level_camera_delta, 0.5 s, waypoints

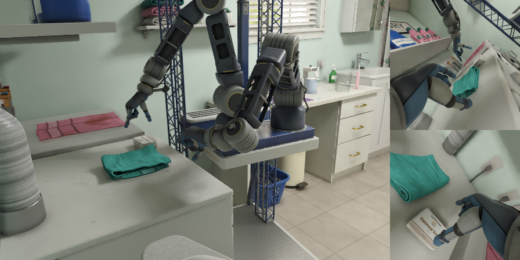R -233 321 1102, 1 100 3, -80 2 -60, 60, tips 13 -11 103, 13 88 104, 6 37 62, -8 34 56. L -42 346 873, -48 79 38, 62 61 -49, 41, tips 13 -3 104, 12 -76 105, 5 -37 62, -8 -34 55. Camera 427, -1 31 95, 100 5 0

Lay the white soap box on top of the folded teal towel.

R516516516497506501499t500500500i500501500m500500500r500500500 L500500499500500500501t499500500i500500500m499500500r499500500
